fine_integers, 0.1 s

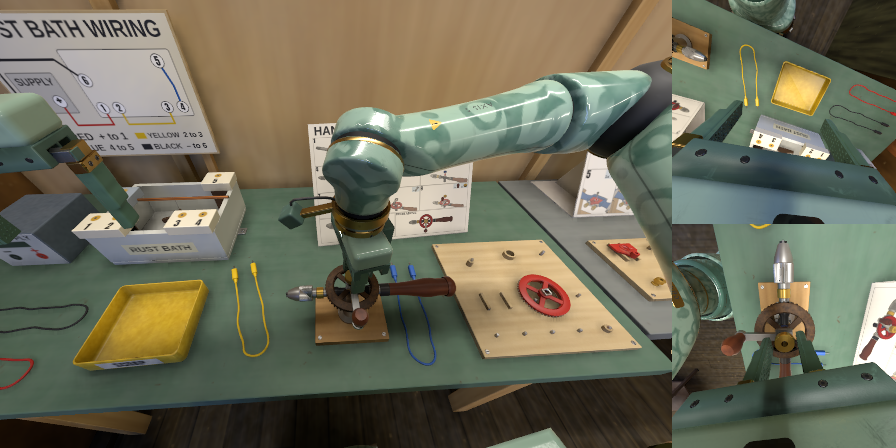R 372 -87 152, 0 1 -100, 100 7 0, 34. L 407 238 299, 0 0 -100, 0 100 0, 110. Base. Head -12 44. Camera 168 -16 475, 70 -14 -70, -20 -98 0
37230,-8718,15191,-21415,-22865,-60,3350,40716,23787,29921,15,-31413,9,11000,0,0,0,-2008,7683

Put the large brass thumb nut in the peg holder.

37277,-8710,15147,-26467,-16781,-85,3350,40703,23794,29924,9,-31422,2,11000,-10,4,1,-1990,7682
